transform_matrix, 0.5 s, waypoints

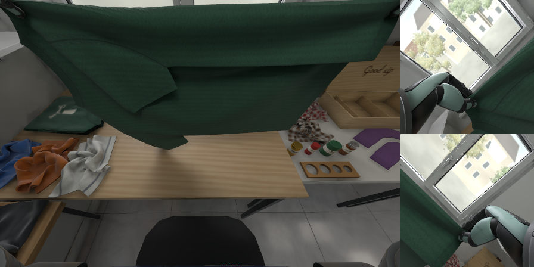R 432 -330 1348, 41 1 -91, 91 0 41, 0, tips 13 30 105, 18 40 105, 3 40 105. L 429 305 1348, 41 0 -91, -91 0 -41, 0, tips 14 -29 105, 18 -42 105, 4 -42 105. Base. Head 0 46. Camera 124 0 1388, 62 0 -78, 0 -100 0
right matrix: -0.001 0.914 0.407 0.432 1.000 -0.001 0.005 -0.330 0.005 0.407 -0.914 1.348; gripper: 0.000; thumb: 0.013 0.030 0.105; index: 0.018 0.040 0.105; middle: 0.003 0.040 0.105
left matrix: -0.001 -0.914 0.405 0.429 -1.000 0.000 -0.001 0.305 0.001 -0.405 -0.914 1.348; gripper: 0.000; thumb: 0.014 -0.029 0.105; index: 0.018 -0.042 0.105; middle: 0.004 -0.042 0.105
base: 0.000 0.000 0.000
head: 0.000 0.799

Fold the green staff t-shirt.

right matrix: -0.002 0.907 0.421 0.430 1.000 -0.001 0.005 -0.330 0.005 0.421 -0.907 1.367; thumb: 0.019 0.069 0.081; index: 0.014 0.015 0.088; middle: 0.005 0.028 0.097
left matrix: -0.001 -0.904 0.428 0.428 -1.000 0.000 -0.001 0.305 0.001 -0.428 -0.904 1.367; thumb: 0.019 -0.070 0.080; index: 0.014 -0.015 0.089; middle: 0.004 -0.029 0.097
